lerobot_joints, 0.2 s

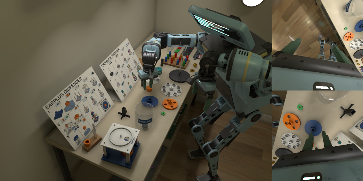R joints 115 21 -82 86 -92 98 -33, 537 -80 173, 0 0 -100, 99 14 0, 30. L joints 10 134 36 113 134 -84 41, 397 290 357, 0 -1 -100, 0 -100 1, 110. Torso joints 412. Base. Camera 869 987 1048, -18 -75 -63, -97 23 1
{"right_j1.pos": 114.8, "right_j2.pos": 20.8, "right_j3.pos": -82.0, "right_j4.pos": 86.3, "right_j5.pos": -91.7, "right_j6.pos": 97.7, "right_j7.pos": -32.6, "right_grip.pos": 27, "left_j1.pos": 10.2, "left_j2.pos": 134.0, "left_j3.pos": 35.9, "left_j4.pos": 113.1, "left_j5.pos": 133.9, "left_j6.pos": -84.4, "left_j7.pos": 41.3, "left_grip.pos": 100, "t1.pos": 412.0, "forward.pos": 0.0, "left.pos": 0.0, "turn_left.pos": 0.0}

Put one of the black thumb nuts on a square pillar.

{"right_j1.pos": 114.8, "right_j2.pos": 20.6, "right_j3.pos": -82.0, "right_j4.pos": 86.1, "right_j5.pos": -91.8, "right_j6.pos": 97.7, "right_j7.pos": -32.6, "right_grip.pos": 27, "left_j1.pos": 10.2, "left_j2.pos": 133.9, "left_j3.pos": 35.8, "left_j4.pos": 113.1, "left_j5.pos": 133.8, "left_j6.pos": -84.4, "left_j7.pos": 41.2, "left_grip.pos": 100, "t1.pos": 412.0, "forward.pos": -14.1, "left.pos": -15.6, "turn_left.pos": 0.0}
